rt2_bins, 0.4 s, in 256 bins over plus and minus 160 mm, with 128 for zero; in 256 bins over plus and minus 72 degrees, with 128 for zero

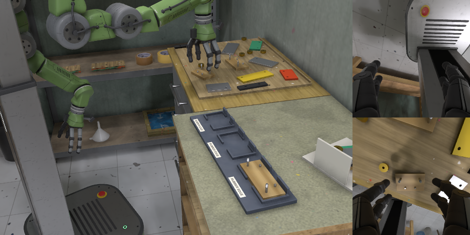R 524 -191 933, 0 0 -100, 4 -100 0, 89, tips 18 -53 146, 18 52 146, -18 53 147, -18 -53 146. L 59 189 552, -42 0 -91, 0 -100 0, 126, tips 18 74 147, 18 -74 147, -18 -74 147, -18 74 147. Base. Camera -245 -1261 1465, 44 74 -50, 84 -54 -5

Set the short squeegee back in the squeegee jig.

0 128 128 125 128 128 127 74 128 128 128 128 128 128 128 128 128 128 128 128 128 128 128 128 128 128 0 128 128 128 128 128 128 128 128 128 128 128 128 128 128 128
